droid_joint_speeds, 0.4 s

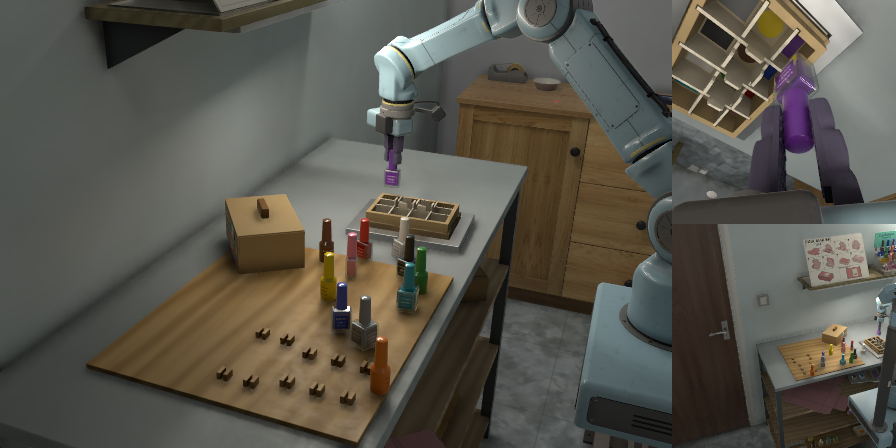R joints 35 45 17 76 -34 71 -91, 609 -262 137, -1 0 -100, 82 -57 0, 16. Torso joints 535. Base. Camera 186 1133 634, 34 -85 -41, -93 -37 2

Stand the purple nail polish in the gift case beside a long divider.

[0.01, 0.03, 0.00, 0.04, 0.04, -0.10, 0.07, 1.00, 0.000, 0.000, 0.000, 0.000]
